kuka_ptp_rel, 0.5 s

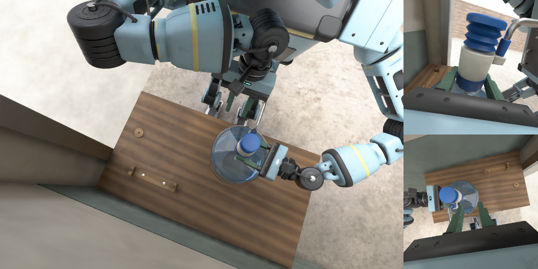R joints 135 7 -82 121 90 -99 -66, 351 28 483, 41 -1 -91, -1 -100 0, 32. L joints 72 55 -72 106 -28 48 -98, 406 95 321, -13 -98 -12, -99 14 -1, 58. Torso joints 423. Base. Camera 578 15 1053, -22 -8 -97, -34 94 0

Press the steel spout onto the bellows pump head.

R: PTP_REL {A1 2.96, A2 7.27, A3 -0.36, A4 5.45, A5 3.05, A6 1.89, A7 -1.48}
L: PTP_REL {A1 0.34, A2 0.22, A3 0.06, A4 0.49, A5 -0.04, A6 -0.18, A7 0.51}
L: GRIP(48.0)
